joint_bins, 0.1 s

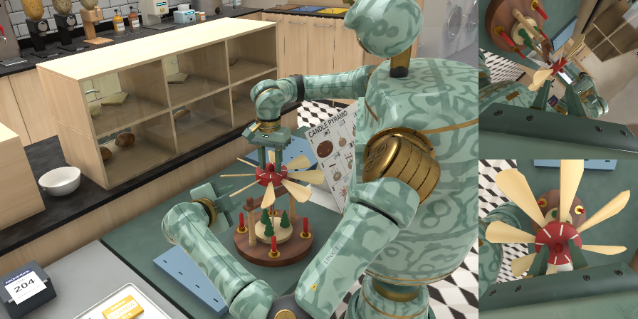R joints 80 30 -72 123 -146 133 144, 361 -97 268, 0 0 -100, 97 -24 0, 38. L joints 39 42 -33 102 146 -88 80, 415 102 290, -20 -94 -28, 45 -34 82, 30. Torso joints 371. Base. Camera 129 901 853, 27 -84 -48, -96 -27 -7

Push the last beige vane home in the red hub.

131 127 129 128 130 130 128 87 128 128 128 128 128 128 128 70 128 128 128 128
